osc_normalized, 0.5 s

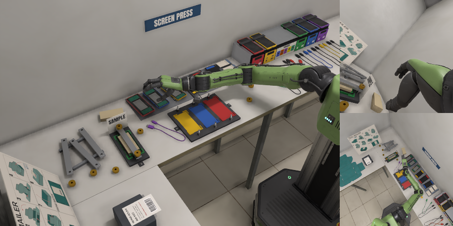R 611 -557 153, 66 -41 -63, 58 -26 77, 73, tips 15 3 124, 24 91 126, 6 91 125, -10 40 67. Base. Camera 1131 427 1128, -38 -61 -70, -85 53 -1

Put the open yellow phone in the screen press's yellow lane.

[-0.234, -0.285, -0.287, -0.025, 0.256, 0.438, -0.53, 0.000, 0.000, 0.000, 0.000, 0.000, 0.000, 0.000, 0.000, 0.000, 0.000, 0.000, 0.000, 0.000, 0.000, 0.000]
